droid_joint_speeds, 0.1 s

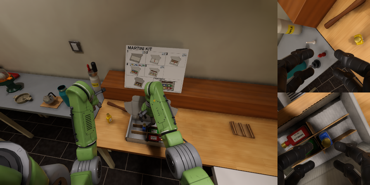R joints -24 8 58 41 129 144 88, 507 23 973, -11 7 -99, 49 87 0, 34, tips 18 -25 147, 18 25 146, -18 25 146, -18 -25 146. L joints 16 -5 38 109 124 138 150, 524 345 1087, 51 22 -83, -61 -59 -53, 33, tips 18 25 147, 18 -25 147, -18 -25 147, -18 25 146. Torso joints 784. Base. Camera 115 15 1632, 68 11 -72, 15 -99 0

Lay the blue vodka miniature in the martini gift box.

[0.26, -0.68, 0.78, 0.23, -0.43, 0.22, -0.52, 0.73, 0.000, 0.000, 0.000, 0.000, 0.000, 0.000, 0.000, 0.000, 0.000, 0.000, 0.000, 0.000, -0.73, -0.53, 0.68, -0.19, -1.11, 0.68, -0.60, 0.73, 0.000, 0.000, 0.000, 0.000, 0.000, 0.000, 0.000, 0.000, 0.000, 0.000, 0.000, 0.000, -0.001, 0.000, 0.000, 0.00]
